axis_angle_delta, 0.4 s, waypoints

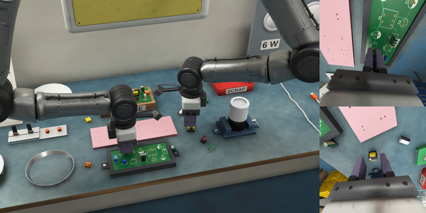R 81 -177 876, 0 0 -100, 97 -24 0, 38. L 10 39 864, 0 0 -100, -100 0 0, 6. Base. Camera -817 129 1703, 75 -17 -64, -23 -97 0

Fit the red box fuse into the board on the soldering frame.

right position: -0.1 0.1 -2.3; rotation: 0.47 0.09 0.88 0.1
left position: 0.0 0.0 -0.3; gripper: 0.0
base: 0.0 0.0 0.0
